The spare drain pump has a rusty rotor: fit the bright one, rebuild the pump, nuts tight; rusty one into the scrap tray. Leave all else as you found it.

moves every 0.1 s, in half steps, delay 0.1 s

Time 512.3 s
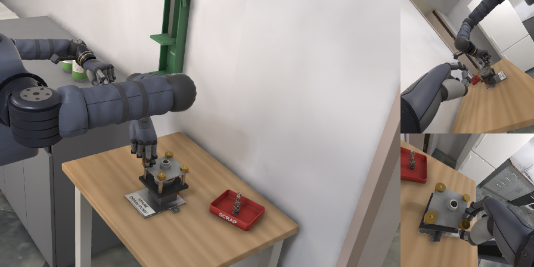C530 R484709564500600500534500406027t515526624i523568625m506568625r490540566l478539559e501631521 L441692630543577454448564557000t532422595i529391621m506460564r490462559l478463555e340666633

R500500500500510500500t500504500i500495500m500496500
R500500500500516500500t500501500i500498500m500499500
R502500501500546500500t501508498i499495498m500496498r500500499l501500499
R500500500500582500500t502516495i499491497m500492496r500500497l501500497e507520490
R500500500500600500500t503520493i498489496m500490495
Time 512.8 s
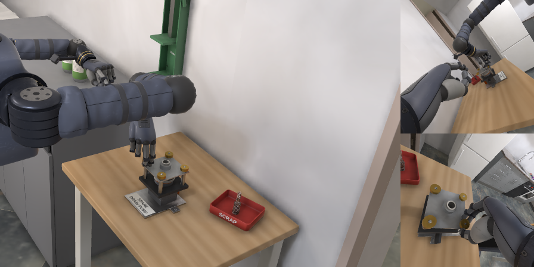C530 R484708564500600500507500400019t514530624i524564625m506563625r490540565l479539559e501634520 L440692630543577454448564557000t532422595i529391621m506460564r490462559l478463555e340666633

R501500498502606501500t503515496i499492498m500493498r500500497e520518468
R501500498502606501500i498491498m499493498r500500497l501501498
R501500498500606500500t503516495i498490497m499492497l501501498e528512442
R501500498500606500500t503519494i498489496m499491496r500500497l500500498
R500500500502604501500t504520493l500500498e531504417
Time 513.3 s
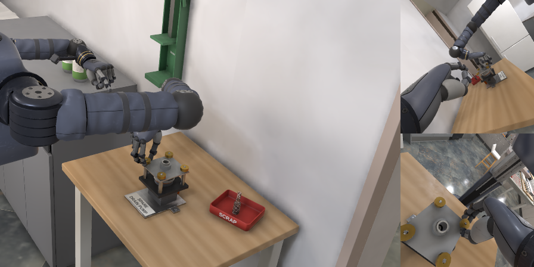C530 R484709564500600500426500433017t514530624i524563626m506562625r490540561l479540555e507637510 L440692630543577454448564557000t532422595i529391621m506460564r490462559l478463555e340666633

R500500500502604501500r500501497l500500498
R501498498500606500500t504518494l500501498e524494409
R499498497500606500500t503514496i499491498m500494498r500501498l500501498
R498500499502604501500t503516495i498490497m500493497r500501498e513480407
R498498499503596499500t503519494i498489497m500492497l500501499
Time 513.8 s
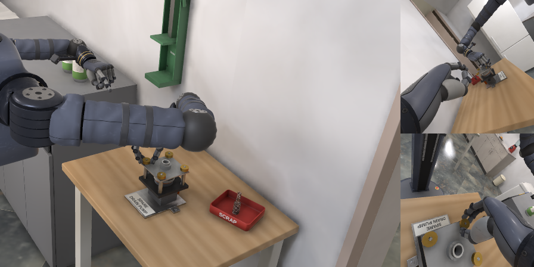C530 R484709564500600499403501526017t515531624i524563625m506561625r490541558l479541552e514637487 L441692630543577453448564557000t532422595i529391621m506460564r490462559l478463555e340666633

R498498499501586498500t503520493i498489496r499501499e504462449
R500500500500576500500r499501499e499444477
R499500502502558501500
R497498501502544501500t503517495i498490497m500493497r500501499
R499498502500538500500t503514496i499492498m500495498e495448514
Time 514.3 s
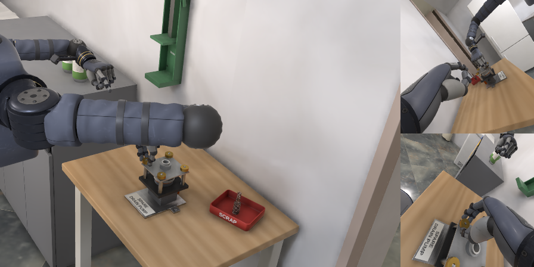C530 R484709563500600500448500586017t514531624i524563625m506561625r490542556l478542551e514626475 L440692630543577454448564557000t532422595i529391621m506460564r490462559l478463555e340667633

R499498502500536500500t504516495i499491497m500494497e492444526
R497498501500536500500t503514496i499492498m500495498
R496500499499542502500
R496500499499556502500t504517495i498492498m500494498
R498498499500566500500t506519494i498491497m500493497
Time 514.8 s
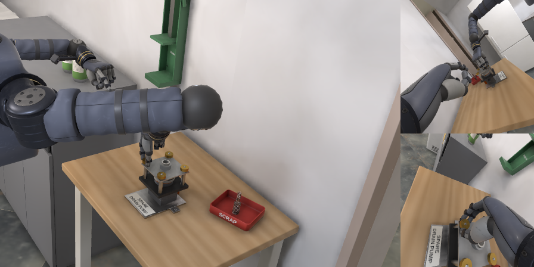C530 R484709563500600500487500599017t513530624i524562625m506562625r490543556l478542551e514623474 L441692630543577453448564557000t532422595i529391621m506460564r490462559l478463555e340666633

R498500499500576500500t506520494m499492497e504560501 Le500498500
R497500501498592499500t506519494
R498500503498602499500t505518494
R499500502500606500500e493544580
R499498502500608500500
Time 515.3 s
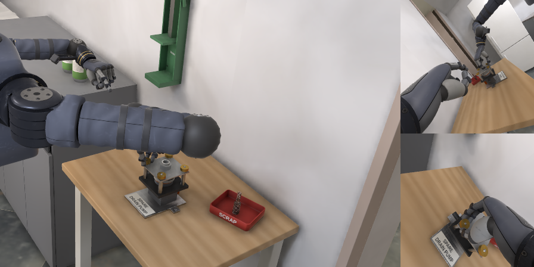C530 R484709563499600500563500577017t514530624i524563625m505561625r490543556l478542551e514637484 L441692630543577454448563557000t532422595i529391621m506460564r490462559l478463555e340666633

R499498502498610499500e480538600
R499500502498608499500e472536597
R499500502498608499500e469502598
R499500502497608501500e469466595
R501500503496608499500e467448587
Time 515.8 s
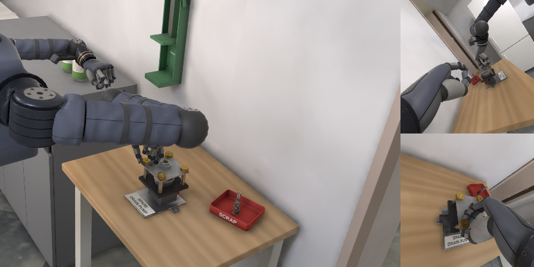C530 R484709563500600502600500498017t515530624i524563625m505561625r490543556l478542551e509642504 L440692630543577454448563557000t532422595i529391621m506460564r490462559l478463555e340666633

R501498503497592501500e472456561
R501498503497550501500e485476529
Rt505519494i498489497
hold
R500498500499502502500
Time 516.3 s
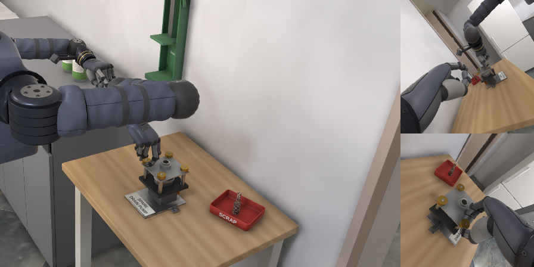C530 R484709563501600501580500441017t514531624i523563626m505561625r490543556l478542551e503633517 L440692630543577454448564557000t532422595i529391621m506460564r490462559l478463555e340665633

hold
Rt504517494m501493497
R502498501499496502500t503511497i499493498m501496498
R502500501499486502500t500502500i500499500m500499500e498478506
R502500501500466500500t500499500i500501500m499501500e498464503
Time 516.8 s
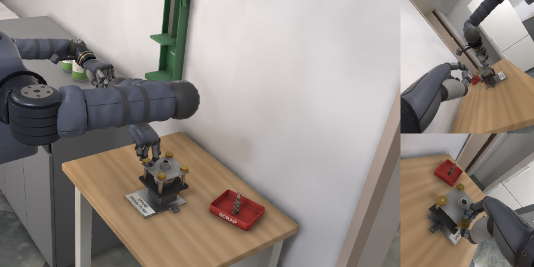C530 R484709563500600501582500442018t515530624i523563626m506562625r490543556l478542551e503631517 L440692630543577454448564557000t532422595i529391621m506460564r490462559l478463555e340665633

R501500503498432499500t500498500i500503500m499503500
R502500501497404501500t500497500i500504500m500504500
R501500498499394502500t500497500i500504500m500503500
R499500497500394500500
R499500497500396500500e524462429
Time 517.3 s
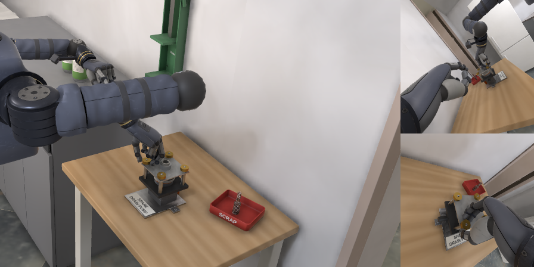C530 R484709564500600500599500515026t514526624i523568626m505566626r490543556l478542551e508623506 L440692630543577453448564557000t532422595i529391621m506460564r490462559l478463555e340666633

R499500497500396500500i500501500m500501500r500499501l500500501e525472415
R498498499500396500500m501501500r500498504l500499504e529504391
R499500497500394500500i500500499l500499503e523520385
R504500498502394501500r500499507l501498505
R504500498502408501500i500499500r500499505l500500503
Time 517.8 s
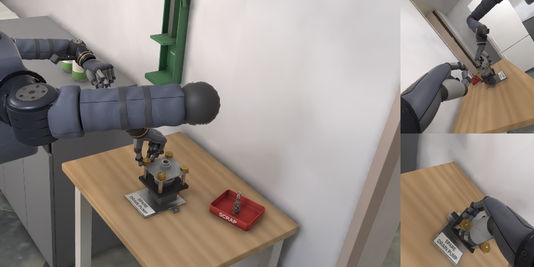C530 R483709564500600499550501587028t514526624i523569626m506568626r490541559l478541554e513621486 L440692630543577453448564557000t532422595i529391621m506460564r490462559l478463555e340665633

R502498501502438501500r500499504l500500503
R501498506502462501500r500500502l500500502
R502500504500470500500r500500502
R503500499500472500500
R501500498500472500500l501500501e489460524
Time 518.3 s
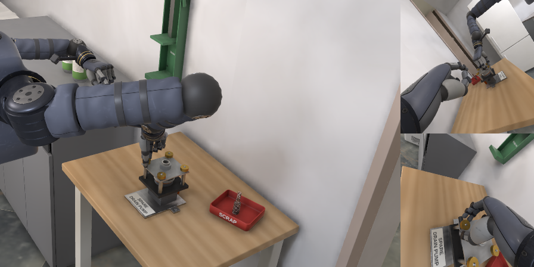C530 R484709564501600500492500600028t514526624i523568626m506568626r490540565l478540558e512609483 L440692630543577453448564557000t532422595i529391621m506460564r490462559l478463555e340665633

R499500497499472502500e486466531
R500500500500472500500e489474524
R503498502501478498500l500499501e497494508
R502500501500482500500e505512493
R500500500500484500500
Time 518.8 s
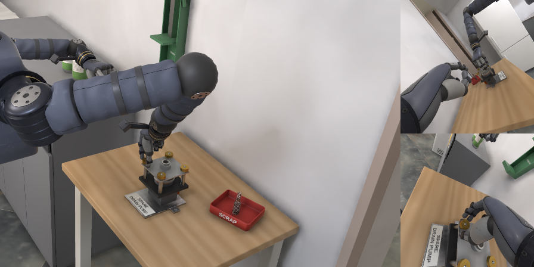C530 R484709564501600500469500595028t514526624i523568626m506568626r490540566l479539559e510605487 L440692630543577454448564557000t532422595i529391621m506460564r490462559l478463555e340665633

R498500499500484500500
R500500500500484500500
R498500499500484500500
R498500499500482500500e510546471
R500500500500484500500
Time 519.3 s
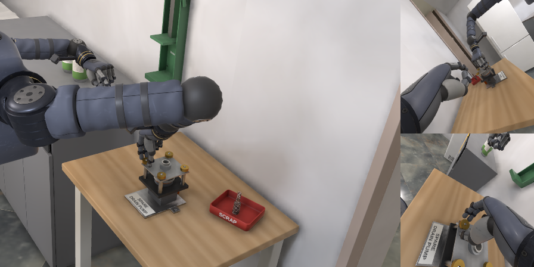C530 R484709564500600500454500589028t514526624i523568626m506568626r490540566l478539560e514618479 L441692630543577454448564557000t532422595i529391621m506460564r490462559l478463555e340665633

R501500498500484500500
R500500500500484500500e504532488
R500500500500484500500
R500500500500484500500
R500500500500476500500e502538497
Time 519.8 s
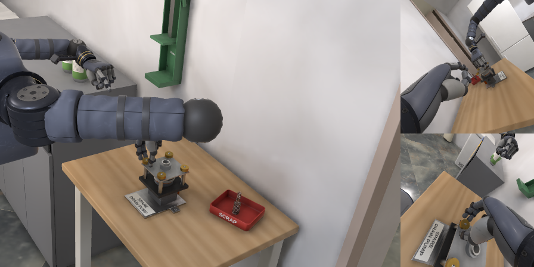C530 R484709564500600500442500582028t514526624i523568626m506568626r490540566l478539560e514625476 L440692630543577454448564557000t532422595i529391621m506460564r490462559l478463555e340666633

R500502500500446500500
R501502498500416500500
R500500500500400500500
R499500502500394500500
R499500502500394500500e483514595
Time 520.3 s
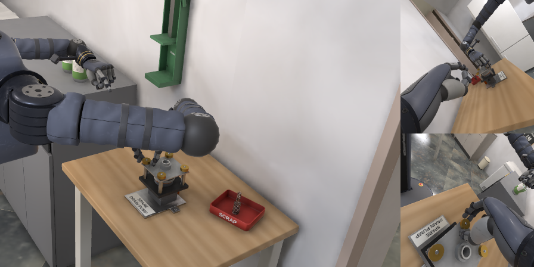C530 R484709563500600500404500526028t514526624i523568626m506568626r490540566l478539560e513638488 L441692630543577454447563557000t532422595i529391621m506460564r490462559l478463555e340665633

R497500501498394499500
R500498500499394497500e473496596
R500500500499394497500e469482590
R501500498499394497500
R501500498499394497500e470478564
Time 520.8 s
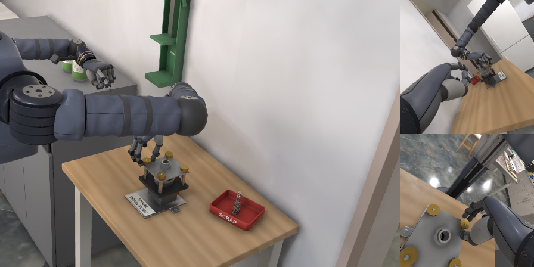C530 R484709564499600501419500441028t514526624i523568626m506568626r490540566l478539560e508637508 L441692630543577454448564557000t532422595i529391621m506460564r490462559l478463555e340665633

R503500499499394497500
R502498501499394497500e477476540
R500500500499394497500
R501500498499400497500e489476519
R500500500498438499500
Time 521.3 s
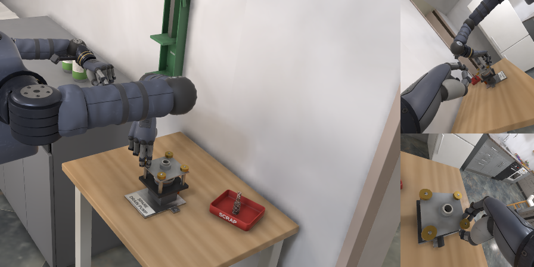C530 R484709564500600500507500400028t514526624i523568626m506568626r490540566l478539560e501632520 L440692630543577453448564557000t532422595i529391621m506460564r490462559l478463555e340665633

hold
R501500498500498500500
hold
R500500500
Rt501504500i500495500m500495500
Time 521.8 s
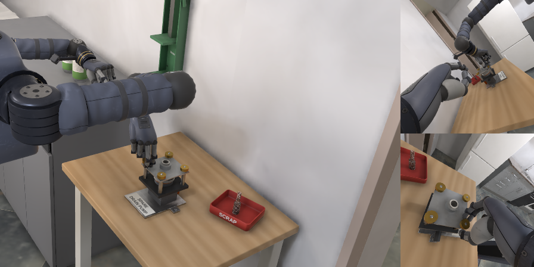C530 R484709564500600500534500406028t514526624i523568626m506568626r490540566l478539560e500630521 L441692630543577454448564557000t532422595i529391621m506460564r490462559l478463555e340665633

R500500500500504500500t501505500i500494500m500494500
R500500500500506500500i500494499
R500500500500510500500t500499500i500498499m500499499
R500500500500520500500t501507498i499495498m500496498r500500499l501500499
R500500500500554500500t502516495i499491497m500492496r500500497l501500497e503510495
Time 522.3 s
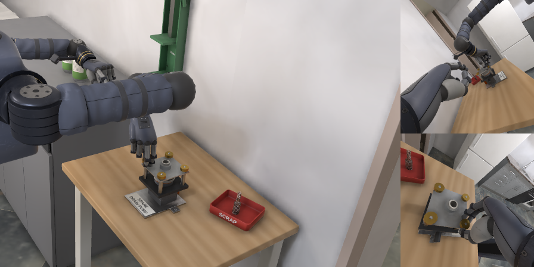C530 R484709564500600500530500404021t515528624i524564626m506564626r490540566l478539560e500630521 L440692630543577454448564557000t532422595i529391621m506460564r490462559l478463555e340665633

R500498500502588501500t502521493i498489497m500490496
R500498500502602501500r500500497l501500497
R500500500500604500500i498489497r500500497l501501497e519516465
R501498498500606500500t503519494
R500498500500606500500r500500497l500500498e529508440
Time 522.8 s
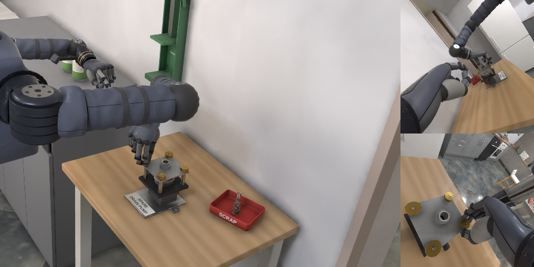C530 R484709564500600500455500411017t514531624i524563625m506562625r490540562l479539556e504635516 L441692630543577454448564557000t532422595i529391621m506460564r490462559l478463555e340665633

R500500500502604501500r500501497l500500498
R500498500502604501500
R501498498502606501500e528500410
R500498500500606500500t503519493r500501498l500501498
R500498500500606500500e518486408
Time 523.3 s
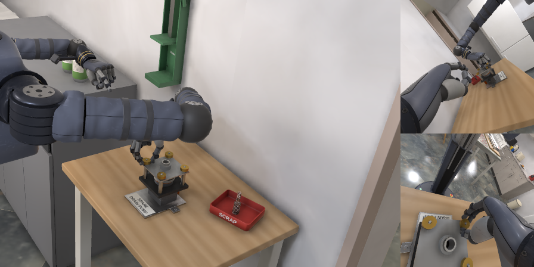C530 R484709564500600500400500500017t514531624i524563626m506562625r490541558l479540553e513636491 L441692630543577454448564557000t532422595i529391621m506460564r490462559l478463555e340665633

R500498500500604500500
R500498500503596499500r499501499l500501499e507464430
R500498500503588499500
R499498502500574500500e499438484
R499498502500552500500
